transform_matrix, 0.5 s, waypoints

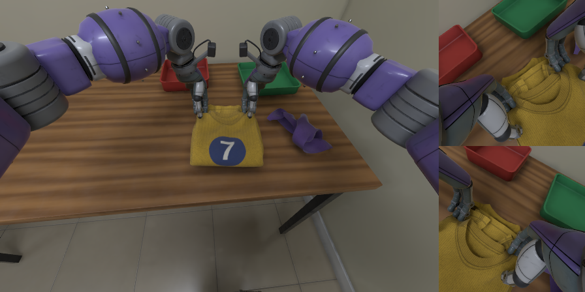R 612 -92 73, -48 10 -87, 88 10 -47, 34, tips 15 22 124, 21 71 125, 3 71 126, -13 72 122. L 608 56 76, -48 -8 -87, -87 13 47, 34, tips 15 -22 124, 21 -71 126, 4 -72 126, -13 -72 122. Base. Head 0 52. Camera 186 0 436, 62 0 -78, 0 -100 0
right matrix: -0.040 0.876 -0.481 0.612 0.990 0.102 0.102 -0.092 0.138 -0.472 -0.871 0.073; gripper: 0.034; thumb: 0.015 0.022 0.124; index: 0.021 0.071 0.125; middle: 0.003 0.071 0.126; ring: -0.013 0.072 0.122
left matrix: -0.070 -0.872 -0.484 0.608 -0.989 0.126 -0.082 0.056 0.133 0.473 -0.871 0.076; gripper: 0.034; thumb: 0.015 -0.022 0.124; index: 0.021 -0.071 0.126; middle: 0.004 -0.072 0.126; ring: -0.013 -0.072 0.122
base: 0.000 0.000 0.000
head: 0.000 0.902

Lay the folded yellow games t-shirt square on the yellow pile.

right matrix: -0.069 0.956 -0.286 0.608 0.988 0.105 0.112 -0.093 0.137 -0.275 -0.952 0.069; middle: 0.004 0.071 0.126
left matrix: -0.107 -0.951 -0.292 0.604 -0.986 0.140 -0.094 0.057 0.130 0.277 -0.952 0.072; gripper: 0.035; index: 0.021 -0.072 0.126
head: -0.002 0.902
